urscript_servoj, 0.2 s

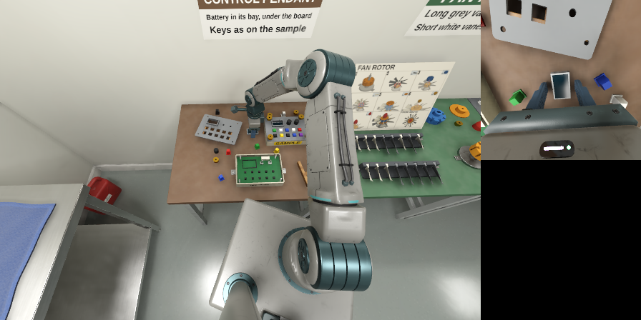R joints -17 62 22 86 -33 38 -56, 548 308 16, 1 0 -100, 93 36 1, 52. Torso joints 572. Base. Camera -15 172 785, 45 16 -88, 33 -94 0
servoj([-0.3038, 1.0750, 0.3927, 1.5066, -0.5738, 0.6692, -0.9777])
rq_move(134)
set_torso([0.572])
set_base([0.000, 0.000, 0.0000])

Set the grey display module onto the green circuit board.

rq_move(187)
set_base([0.000, 0.000, 0.0001])
